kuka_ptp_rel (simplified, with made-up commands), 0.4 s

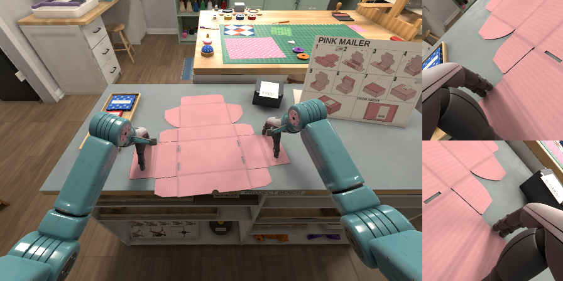R joints 43 16 -20 83 19 -79 12, 606 -214 820, -9 -1 -100, 99 11 -9, 96, tips 15 -12 123, 21 106 124, 4 107 126. L joints 34 15 -17 98 9 -89 24, 556 226 820, -10 -1 -100, -99 -12 10, 96, tips 15 12 123, 21 -106 124, 4 -106 125. Torso joints 277. Base. Head 0 48. Camera 159 0 1330, 67 0 -74, 0 -100 0

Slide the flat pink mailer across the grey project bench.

R: PTP_REL {A1 -7.51, A2 2.26, A3 1.06, A4 12.78, A5 -1.63, A6 -5.31, A7 4.81}
L: PTP_REL {A1 -4.97, A2 1.90, A3 0.77, A4 7.51, A5 1.75, A6 -1.71, A7 -0.87}
